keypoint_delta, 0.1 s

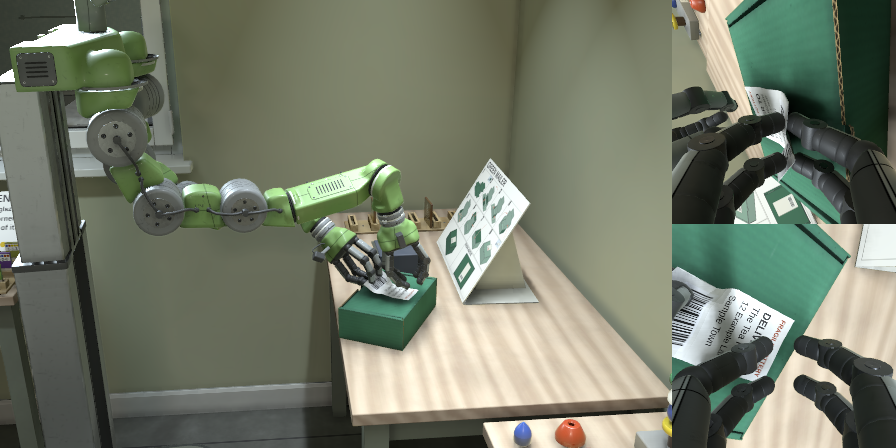R 162 696 1538, 29 96 4, 95 -29 12, 16, tips 18 -16 147, 18 16 147, -18 15 147, -18 -16 146. L 75 710 1579, 71 62 -34, -45 77 45, 0, tips 19 8 146, 18 -7 145, -18 -5 145, -18 13 145. Base. Camera 1599, -1 34 94, 100 2 0

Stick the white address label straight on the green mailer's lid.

R501518505504498502496501501t500499500i500500500m500500500r500500500 L500500500t500499500i500503499m500500500r500500500 B500500500
